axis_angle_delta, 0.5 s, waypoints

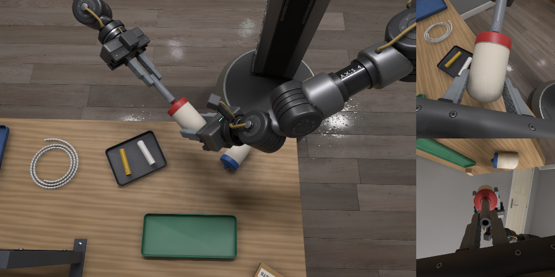R 465 -371 221, 55 77 -31, -82 46 -33, 17. L 548 -255 173, -20 -72 -66, -83 49 -28, 54. Camera 828 -168 903, -33 -6 -94, -18 98 0

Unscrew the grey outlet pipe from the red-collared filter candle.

right position: -0.1 -0.1 -0.1; rotation: -0.56 -0.77 0.30 36.0; gripper: 3.0
left position: 0.0 0.0 0.0; rotation: 0.96 -0.04 -0.27 0.3; gripper: 4.5
